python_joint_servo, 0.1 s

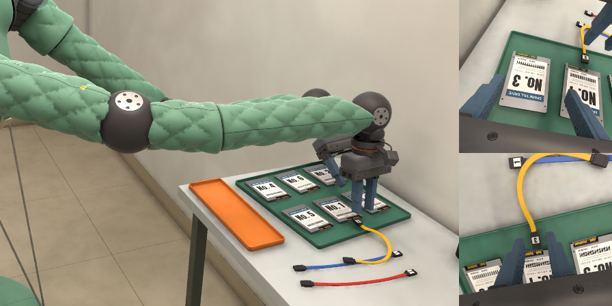R joints 80 -1 -70 36 -123 92 -104, 1075 33 61, 13 -13 -98, -67 -75 1, 28. L joints 47 22 -26 79 -127 64 -19, 1048 178 54, 61 -50 -61, -64 -77 0, 80. Torso joints 584. Camera 1023 -1119 671, -20 88 -42, 96 26 10
right.servo_j([1.405, -0.019, -1.213, 0.629, -2.146, 1.597, -1.820])
right.gripper.move(0.028)
left.servo_j([0.825, 0.380, -0.455, 1.375, -2.218, 1.122, -0.328])
left.gripper.move(0.080)
torso.move(0.584)

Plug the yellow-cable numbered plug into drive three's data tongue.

right.servo_j([1.389, -0.031, -1.223, 0.599, -2.144, 1.578, -1.831])
left.servo_j([0.824, 0.380, -0.454, 1.359, -2.225, 1.109, -0.326])
